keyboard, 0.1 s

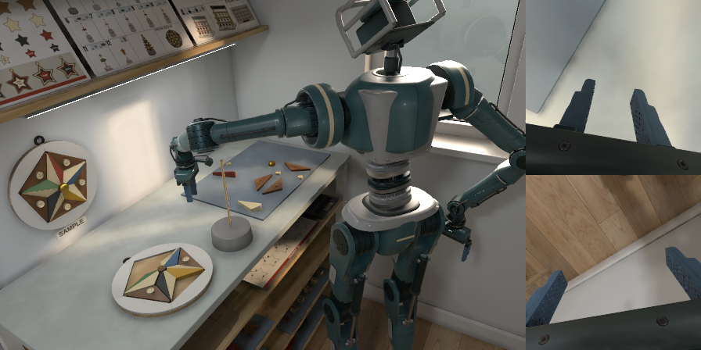R 645 1067 1235, -2 100 0, -61 -1 79, 110. L -325 770 1282, 1 100 0, -17 0 -99, 41. Base. Camera 1700, -4 48 88, 100 8 0

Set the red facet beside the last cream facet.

-
